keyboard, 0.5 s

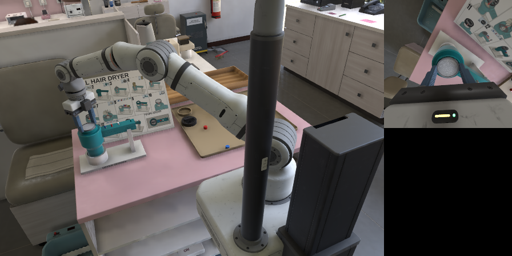R -446 585 929, 2 100 0, 50 -1 86, 55. Base. Camera 771, -4 56 83, 100 6 0

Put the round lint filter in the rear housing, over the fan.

> d1 r2 q1 z15
